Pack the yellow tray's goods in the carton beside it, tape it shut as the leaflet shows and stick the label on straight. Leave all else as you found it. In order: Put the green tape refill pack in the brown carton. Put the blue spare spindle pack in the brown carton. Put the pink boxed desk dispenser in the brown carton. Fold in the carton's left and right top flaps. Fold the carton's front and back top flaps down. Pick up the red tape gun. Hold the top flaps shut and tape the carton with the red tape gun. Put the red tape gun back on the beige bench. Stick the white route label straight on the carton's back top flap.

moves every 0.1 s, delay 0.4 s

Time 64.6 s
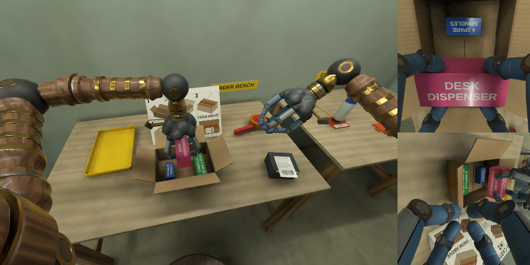C545 R563607367430571487438450560019t500481679i520500679m500520679r480500679e654591286 L479634362500600500418500557083t500552678i551500678m500449678r450500678e377562343 E509545

L499509499
L499520498
L499529498
L499535499e502519501
L499537499e503520501
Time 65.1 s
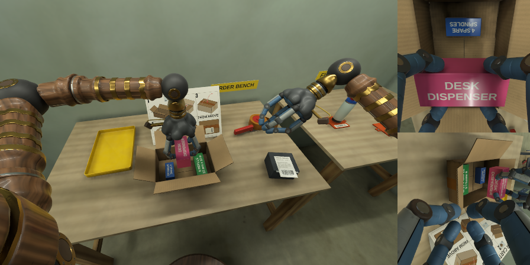C545 R563607367430571487438450560019t500481679i520500679m500520679r480500679e654591286 L479634362500600500417500556083t500552678i551500678m500449678r450500678e376563343 E509545

L499536499e501521500
L500533499i491493498e502521500
L499530499e503519500
L500523499e502514500
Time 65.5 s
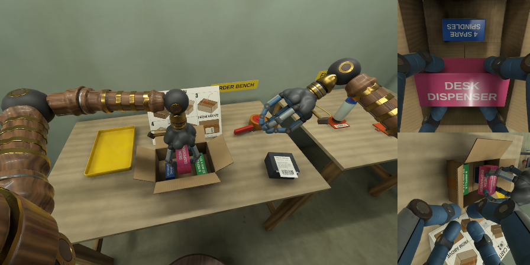C545 R563607367430571487438450560019t500481679i520500679m500520679r480500679e654591286 L479651361500600499418500557083t500552678i551500678m500449678r450500678e377572344 E509545

L500515499
L499510499
L499507499t500495499i493496498m504506498r506504498
L499503499t500498500i498498500m502502500r502502500
